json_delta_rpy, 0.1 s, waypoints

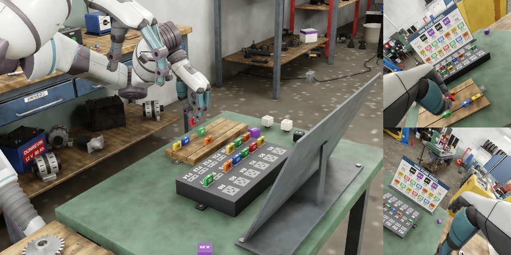R 651 70 365, 0 0 -100, 100 0 0, 119, tips 21 -14 152, 30 130 154, 6 130 155. L 529 420 103, 1 0 -100, -100 1 -1, 0, tips 20 -45 152, 25 -69 155, 9 -53 83. Base. Camera 1252 -545 620, -55 72 -42, 81 59 -5

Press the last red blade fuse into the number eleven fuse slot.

{"right": {"position": {"x": 1.0, "y": -0.7, "z": -0.9}, "rotation": {"roll": 0.1, "pitch": -0.1, "yaw": 0.0}}, "left": {"position": {"x": 36.5, "y": -22.2, "z": 14.0}, "rotation": {"roll": 0.2, "pitch": 0.6, "yaw": -2.0}, "thumb": {"thumb_x": 3.3, "thumb_y": -14.0, "thumb_z": -4.0}, "index": {"index_x": 2.5, "index_y": 15.6, "index_z": -5.9}, "middle": {"middle_x": 0.0, "middle_y": 0.1, "middle_z": -3.3}}}
